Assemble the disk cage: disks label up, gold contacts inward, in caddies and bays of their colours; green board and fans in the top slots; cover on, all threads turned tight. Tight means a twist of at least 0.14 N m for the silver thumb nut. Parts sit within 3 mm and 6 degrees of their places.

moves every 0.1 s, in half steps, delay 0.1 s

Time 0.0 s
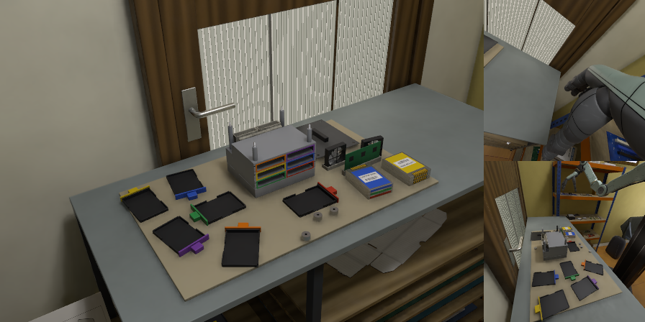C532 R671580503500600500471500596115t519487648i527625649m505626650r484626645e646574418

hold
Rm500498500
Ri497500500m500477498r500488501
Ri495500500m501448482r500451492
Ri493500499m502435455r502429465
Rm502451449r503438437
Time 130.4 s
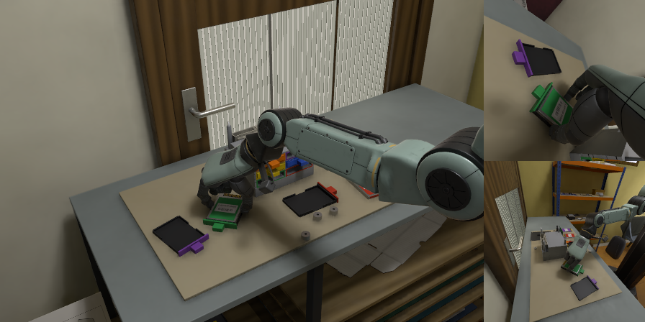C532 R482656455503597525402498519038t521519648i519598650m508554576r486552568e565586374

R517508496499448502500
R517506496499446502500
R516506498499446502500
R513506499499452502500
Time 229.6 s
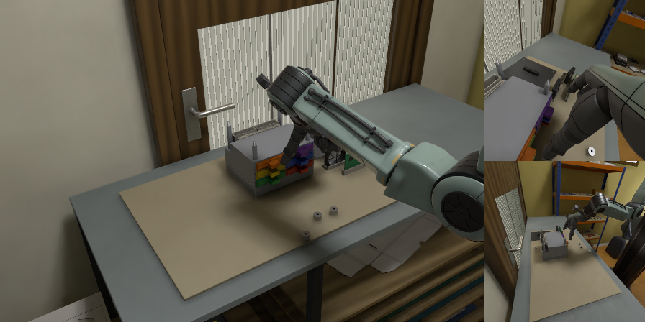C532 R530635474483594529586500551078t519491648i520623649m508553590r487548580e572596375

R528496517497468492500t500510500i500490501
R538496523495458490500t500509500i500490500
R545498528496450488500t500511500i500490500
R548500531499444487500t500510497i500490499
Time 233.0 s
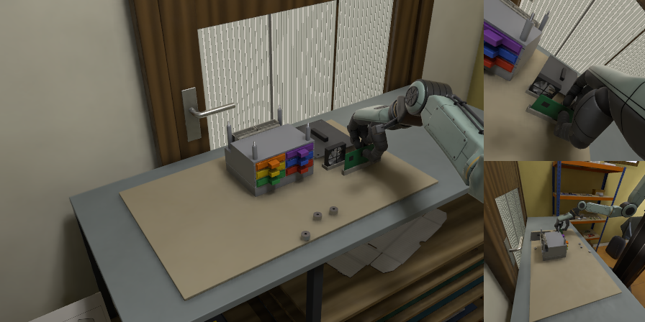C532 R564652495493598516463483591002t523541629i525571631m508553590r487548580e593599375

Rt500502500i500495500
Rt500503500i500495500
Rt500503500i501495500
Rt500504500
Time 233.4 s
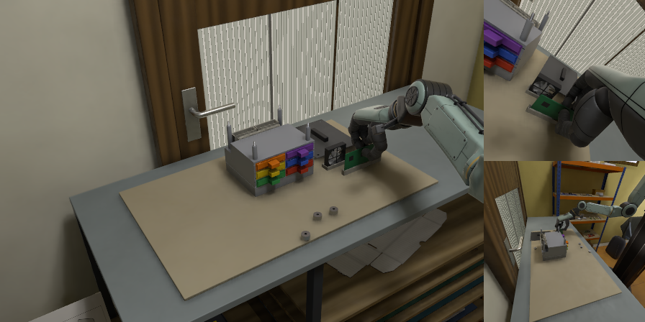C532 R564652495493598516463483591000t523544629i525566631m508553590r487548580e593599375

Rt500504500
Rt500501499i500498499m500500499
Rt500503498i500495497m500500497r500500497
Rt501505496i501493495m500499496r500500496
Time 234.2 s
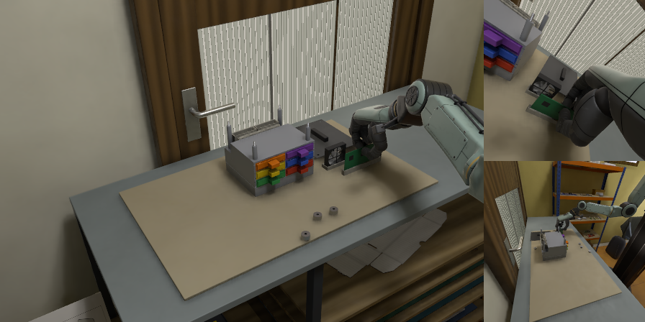C532 R565651495493598516463483591000t522546628i525562630m508552585r487548575e593599375

R495444492m500500496r500501497
R482430485497500501500
R464412476m500500496r500501497
R444402474497500503500
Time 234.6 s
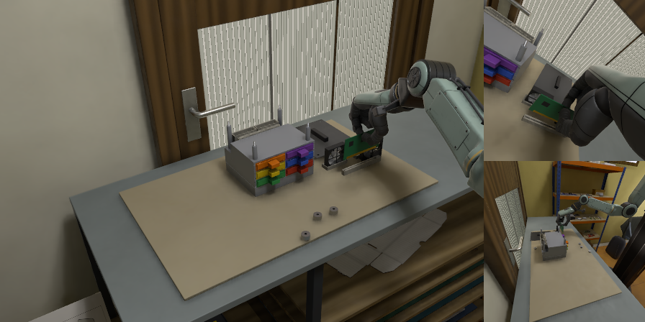C532 R563638493492598515463483591000t522546629i525562631m508553580r487549571e593599374

R422402479495498502500m500501497r500501497
R403408490495498502500
R390418502495500502500
R383444515m500501499r500502499
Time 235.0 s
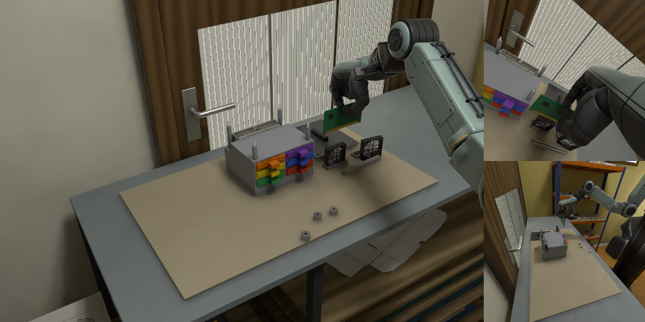C532 R547617488491599513463484592000t522546629i525562631m508553577r487550568e588598378

R379474524496498500500
R385504531497498503500
R400526537
R415546538499500502500
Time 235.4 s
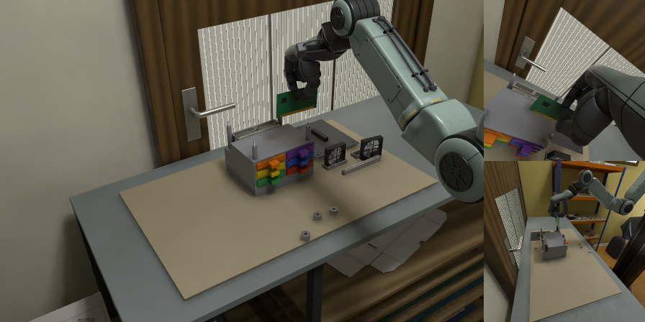C532 R521611493490599510463487592000t522546629i525562631m508554576r487552567e576591390

R426554536499500502500
R444550530499500504500
R462538522
R482522512
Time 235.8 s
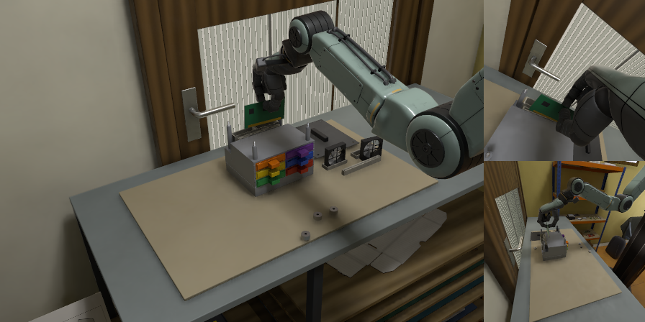C532 R504621501489599508463489592000t522546629i525562631m508554576r487552567e568585397

R496510505
R502502501
hold
hold
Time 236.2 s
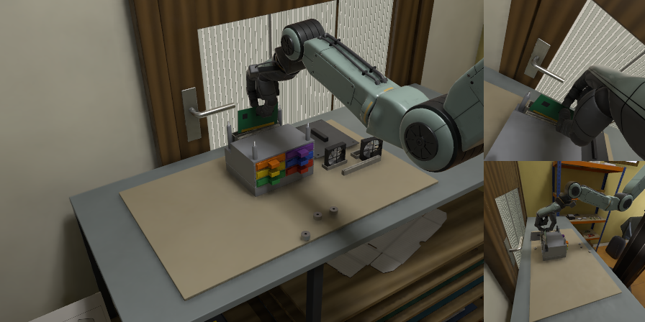C532 R502624502489599508463488592000t522546629i525562631m508554576r487552567e567584398

hold
R500506500501500498500
R500510500
R500510500501500498500
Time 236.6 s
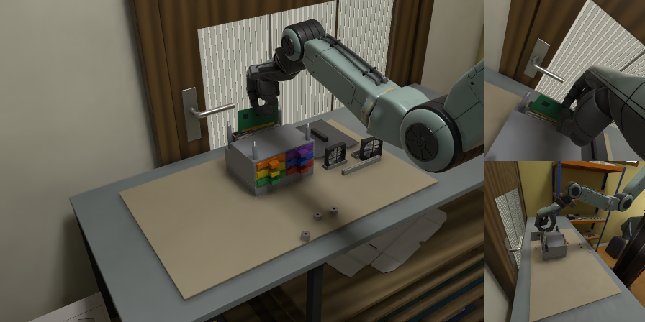C532 R502625502489599509463488592000t522546629i525562631m508554576r487552567e567584398

R500508500
R501508503
R503508503
R500512500504500495500
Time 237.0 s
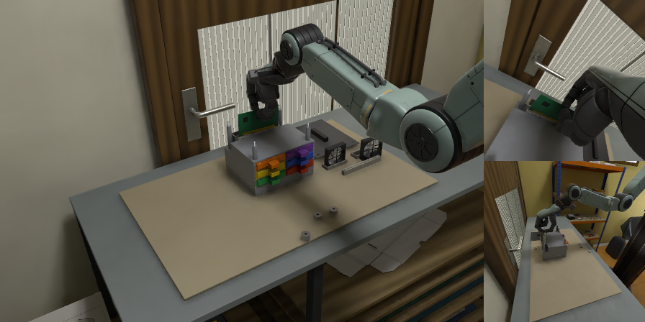C532 R502627503490599509463488592000t522546629i525562631m508554576r487552567e567584398

R497516497508500490500
R495512496505500491500
hold
hold
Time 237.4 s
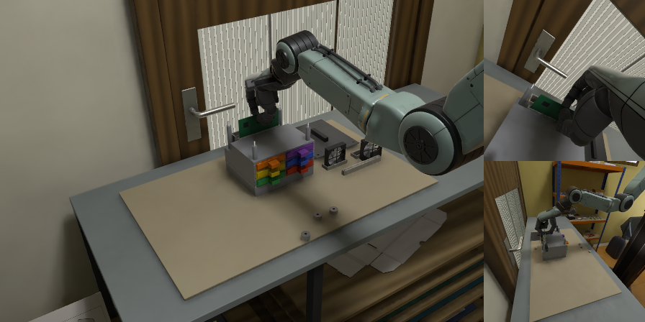C532 R502629503495599512462487592000t522546629i525562631m508554576r487552567e566585397

R502500501
hold
hold
R500512500
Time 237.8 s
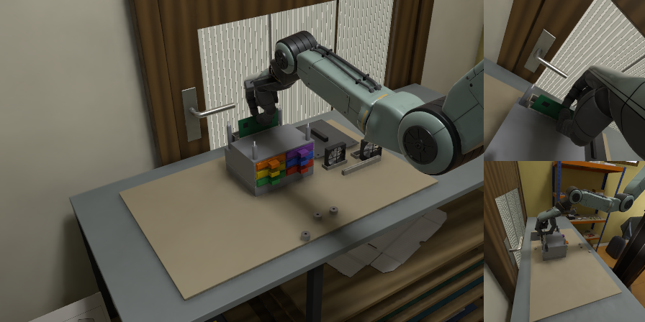C532 R502629503495599512462487592000t522546629i525562631m508554576r487552567e566585397

R500522500502500501500
R503524499
R503520499
R500512500
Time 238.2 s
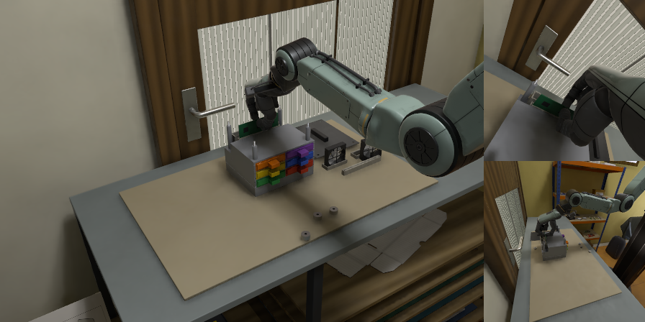C532 R502633503495599513462486592000t522546629i525562631m508554576r487552567e566585396

hold
R500502500
hold
Rt501505498i501495498
Rt500502499i500498499
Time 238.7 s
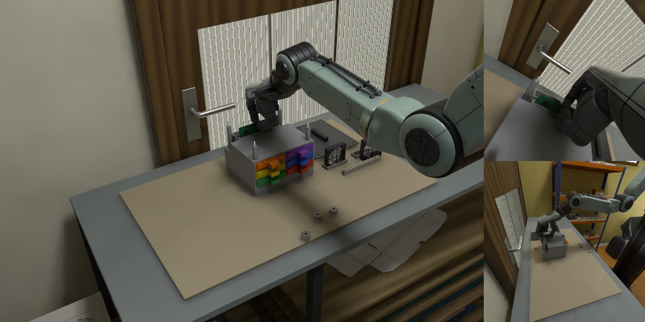C532 R502634503495599513462486592000t522546629i525562631m508554576r487552567e566585396

R500500500t500499500i500501500
hold
R500498500t500499500i500501500
R500484500t500499500i500501500
R502468501t500497500i499503500
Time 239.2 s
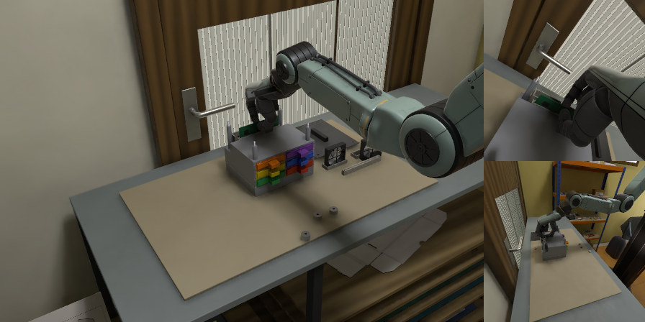C532 R502634502495599513462486592000t522545629i525564631m508554576r487552567e566585396

R509456504t500492500i499509500m500499504r500498503
R523452507t500490501i498512499m500498508r500497507
R556462511496496499500t500492500m500498509r500497508
R589478515493492497500t500496500m500499508r500498508
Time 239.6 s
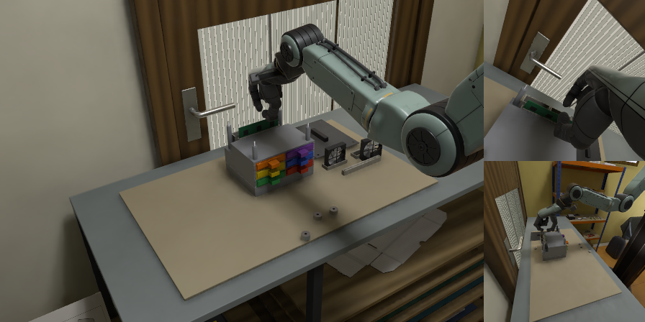C532 R506625503495599513462486591007t522537629i524574630m508553581r487550572e567585397

R612500515491492496500t500500499i500502500m500500506r500499506
R620520510491492496500t500501500
R617544498491492496500
R606558487491492496500m500500501r500500501
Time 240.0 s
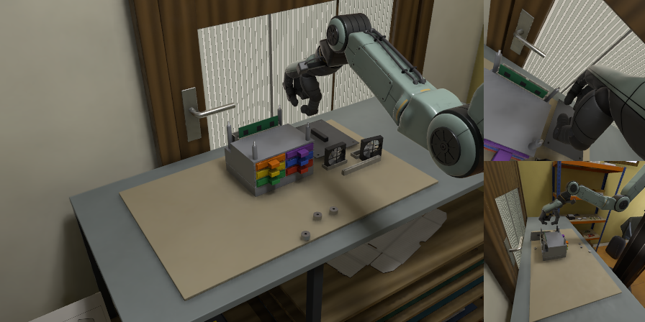C532 R530626506497600507456493589010t522535629i524577630m508552588r487548579e577587398

R583566479491494496500
R561564474493494495500
R539552476
R521534485499498497500
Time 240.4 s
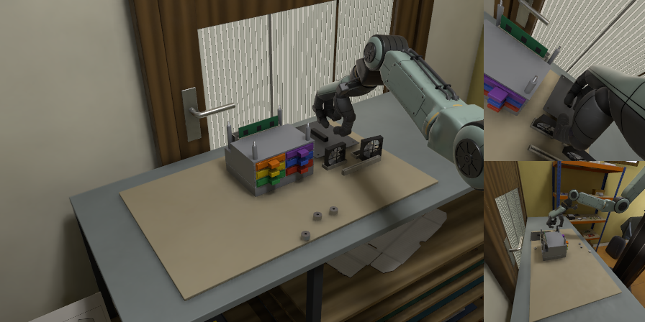C532 R547640500499600501451499587010t522536629i524577630m508552589r487548580e585591393

R507516492
hold
R500500500
hold
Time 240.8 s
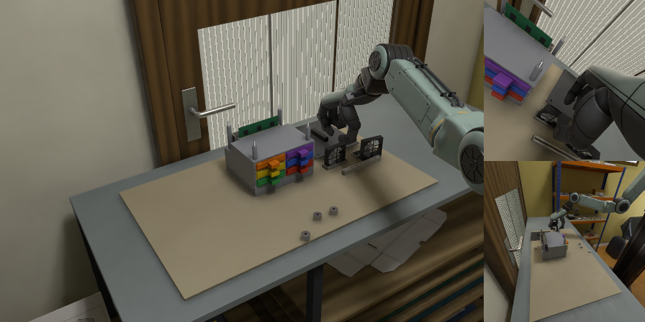C532 R549643499500600500451499587010t522536629i524577630m508552589r487548580e587592391

R500502500
R503512503
R506522507498500499500
R505526504
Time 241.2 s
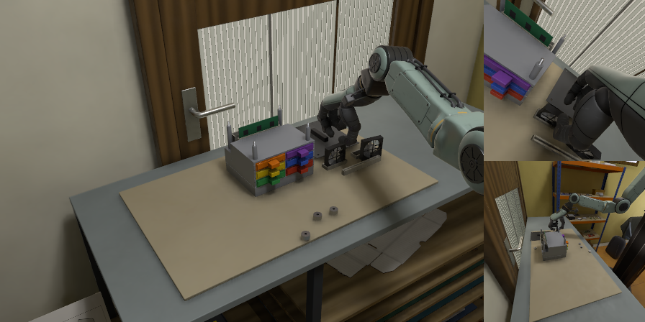C532 R549645499500600500451500587010t522536629i524577630m508552589r487548580e587592391

R503524503
R502514501
hold
hold
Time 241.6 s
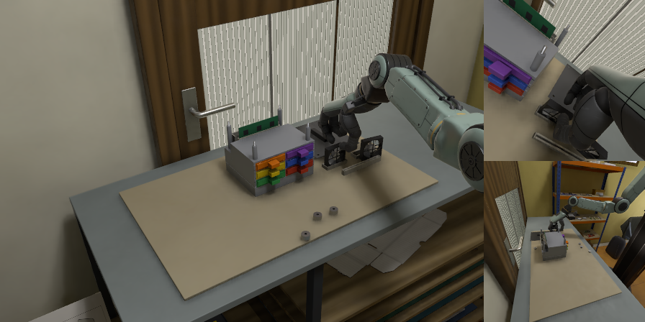C532 R550649500500600499451501587010t522536629i524577630m508552589r487548580e587592392

R498500499
hold
R497500501
hold
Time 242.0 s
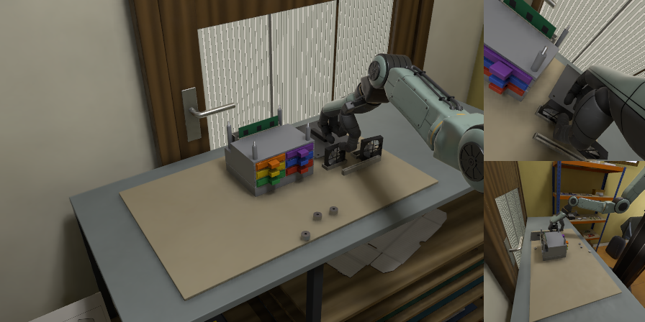C532 R550649500500600500451500587010t522536629i524577630m508552589r487548580e587592392

hold
R500500500
hold
Rt500501500i500499500
Rt500504500i500495500
hold
Rt500504500i500495500
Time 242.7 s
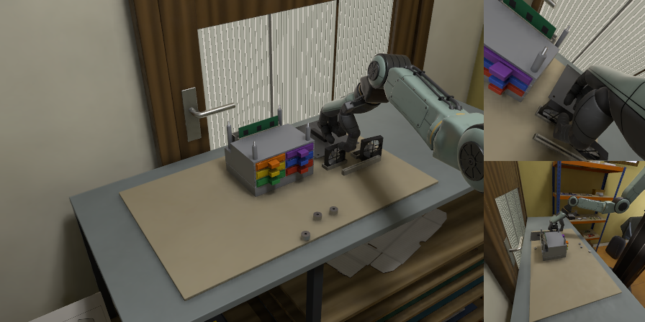C532 R550649500500600500451500587006t522538629i524575630m508552589r487548580e587592392

Ri500495500
Ri500495500
Rt500501500i500495500
Rt500499500i500499500
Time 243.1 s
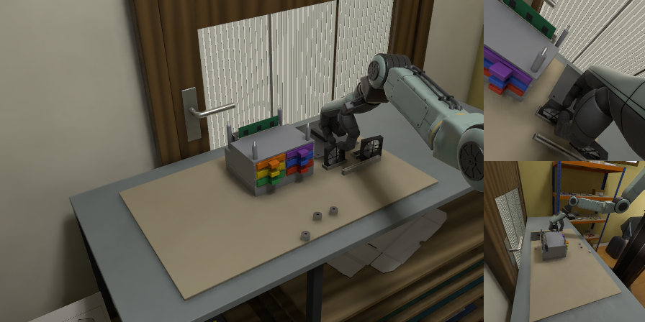C532 R550649500500600500451500587001t522540629i524569631m508552589r487548580e587592392

Rt500502499i500498499r500500499
Rt501503498i501498498m500500497r500501497
Rt501505498i501496498m500500496r500500496
hold
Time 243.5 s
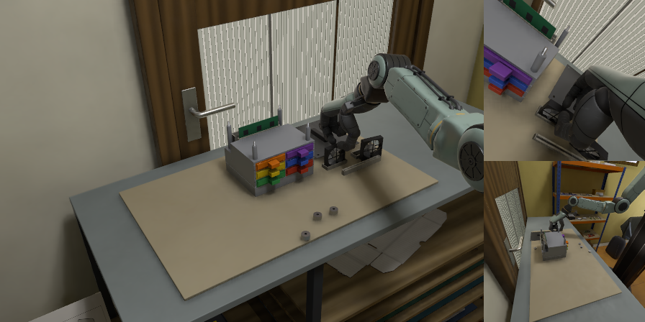C532 R550649500500600500451500587001t522540629i525568630m508552588r487549578e587592392

Rt500505498m500500496r500500497
Ri501495498m500500496r500500497
Rt501506497i501494497m500500496r500500497
Rt501507497m500500496r500501497
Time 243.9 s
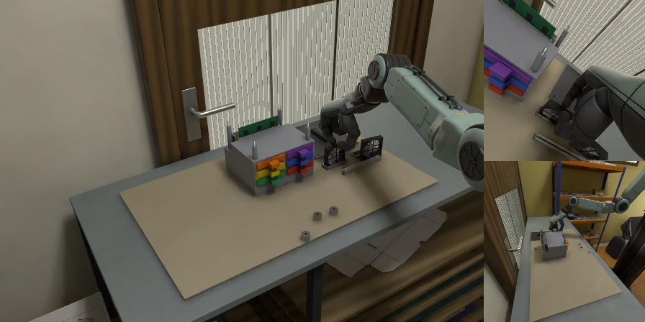C532 R550649500500600500451500587001t522540629i525568631m508552582r487549574e587592392

Rt501508497i501493497m500500496r500501497
hold
R502500501m500501497r500501497
hold
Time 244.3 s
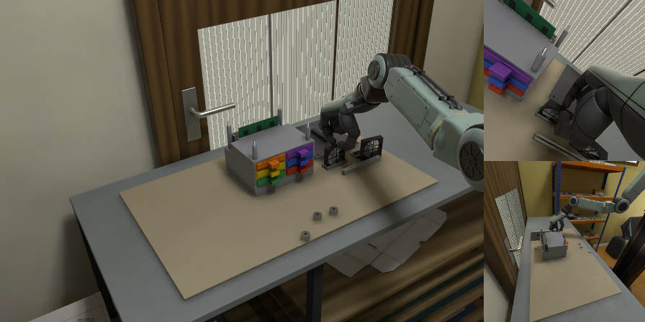C532 R550649500500600500451500587001t522540629i525568631m508552578r487549571e587592392

hold
R500502500m500501499r500501498
hold
R500492500
R500476500
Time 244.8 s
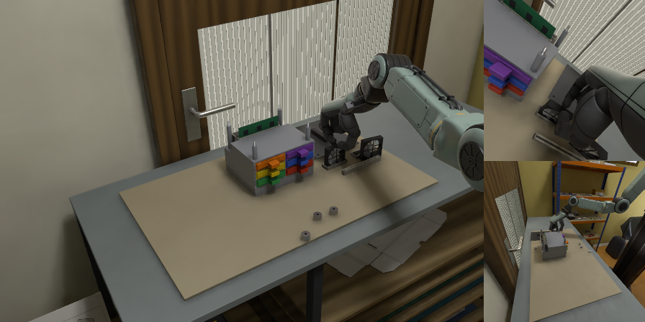C532 R550649500500600500451500587001t522540629i525568631m508554576r487551567e587592392

R499460504
R495450507
R485440518499500502500
R469430531
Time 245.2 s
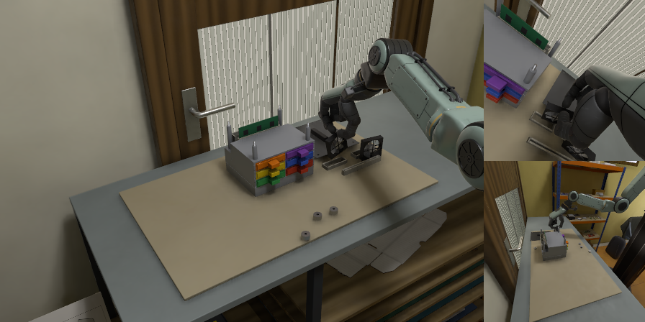C532 R549640501500600500451500587001t522541629i525568631m508554576r487551567e587591393

R451420539
R434412537497500501500
R420412525497498503500
R407416507499498504500
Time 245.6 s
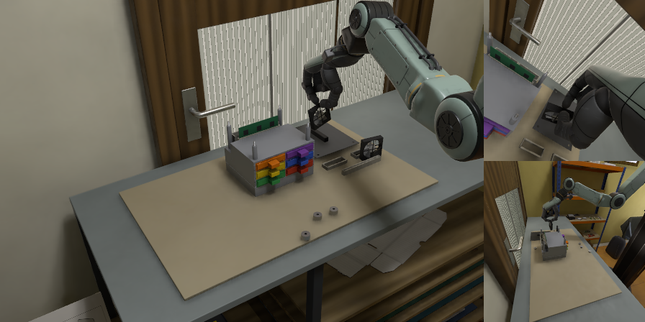C532 R537622509499600499451500587001t522541629i525568631m508554576r487551567e581585404

R401430496499500504500
R398448493499500504500
R408478499499500504500
R429512511499500504500
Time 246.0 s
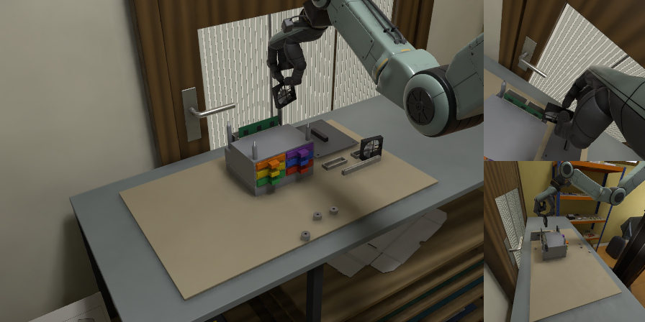C532 R515608508496600497450500587001t522541629i525568631m508554576r487551567e571577410

R457532516
R483534511
R497524503501500503500
R503512499
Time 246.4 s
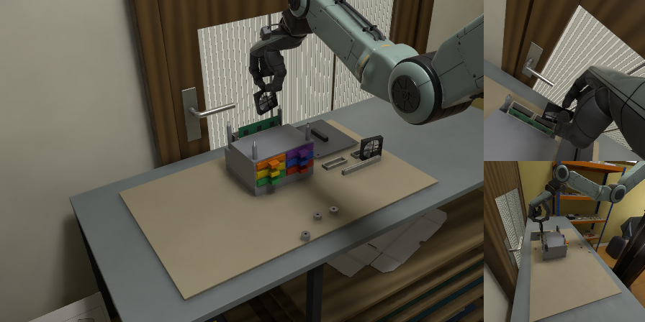C532 R507614511495600496450501587001t522541629i525568631m508554576r487551567e565573413

hold
hold
R500500500
R502500501499500502500
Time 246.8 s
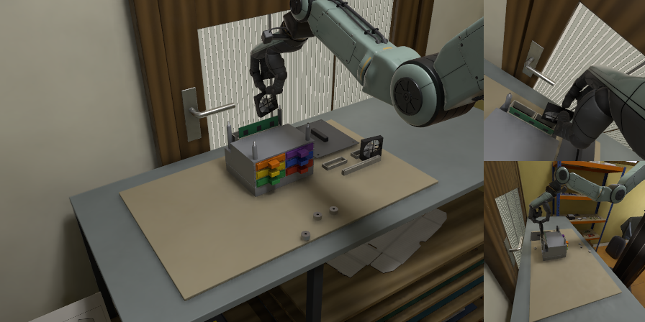C532 R507615511494600497450500587001t522541629i525568631m508554576r487551567e566574412

R502500501495502507500
R504500501492504510500
R505500504491506512500
R505502504491506512500
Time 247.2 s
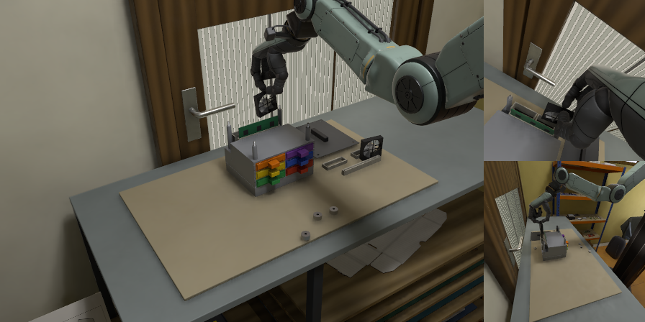C532 R507615511489599493452501588001t522541629i525568631m508554576r487551567e567573413

R503502503491504512500
R504502501491504512500
R506502502491506512500
R504508501494504510500
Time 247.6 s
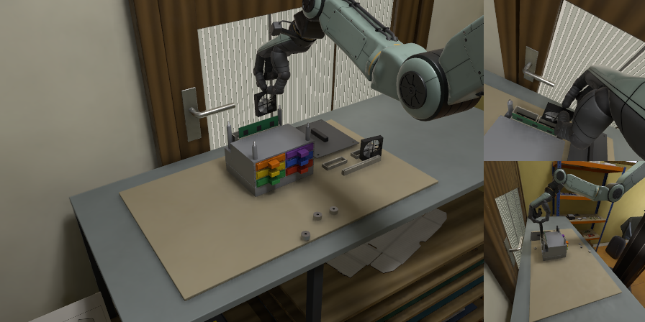C532 R508616511480597487455503589001t522541629i525568631m508554576r487551567e569573415

R502514501495504509500
R502522501
R502528501
R500524500
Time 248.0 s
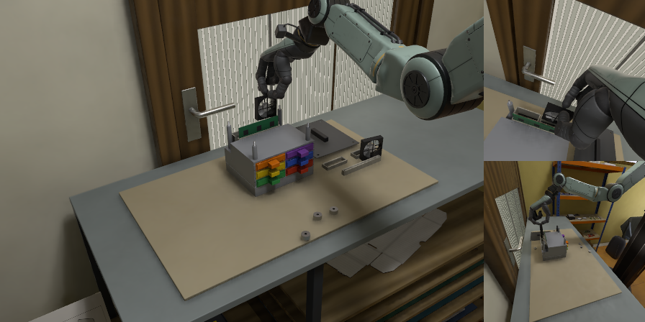C532 R508619511475595484457504590001t522541629i525568631m508554576r487551567e570573415

R501516498
R500508500
R500508500
R500506500
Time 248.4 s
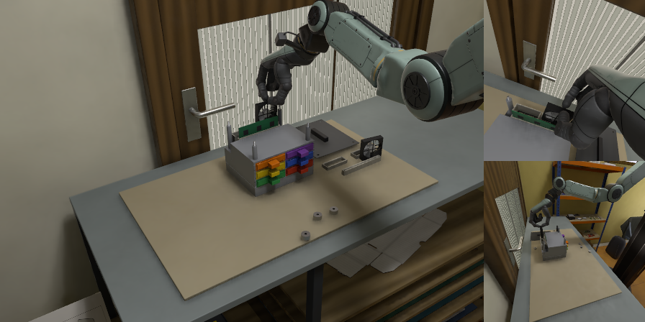C532 R508623511475596484457504590001t522541629i525568631m508554576r487551567e570573415

R502504501
R502506501503500499500
R496512499505500493500
R493512495506500490500
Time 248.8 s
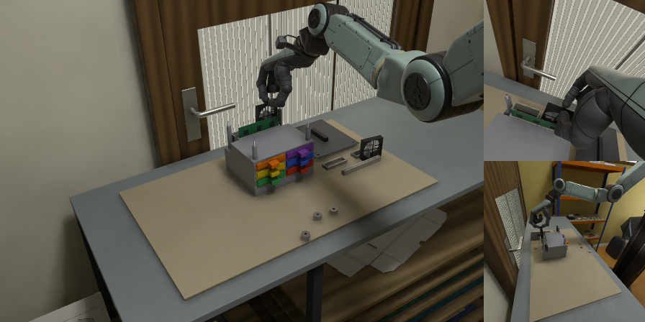C532 R508624511476596485457503590001t522541629i525568631m508554576r487551567e571573415

hold
hold
hold
hold
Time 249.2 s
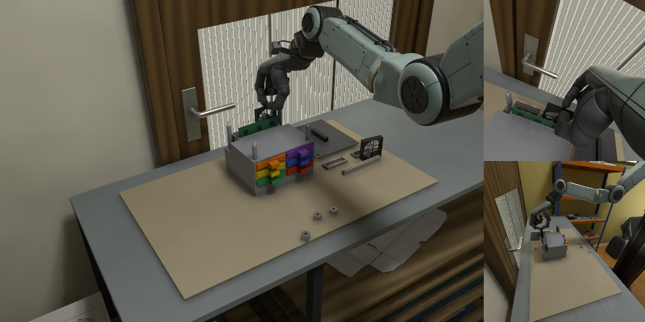C532 R508626511480597487457503590001t522541629i525568631m508554576r487551567e569574413

hold
R500512500
R500524500
R500528500
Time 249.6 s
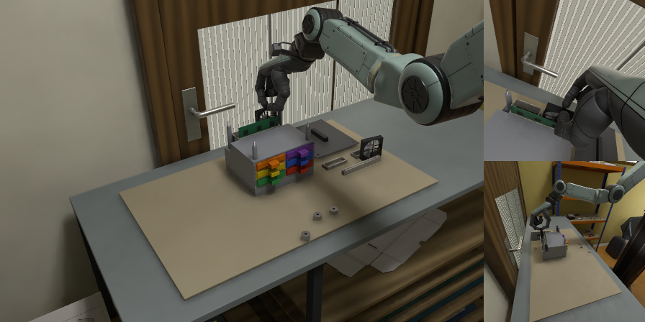C532 R508627511480597487457503590001t522541629i525568631m508554576r487551567e569574414

R502524501
hold
R501504498
hold
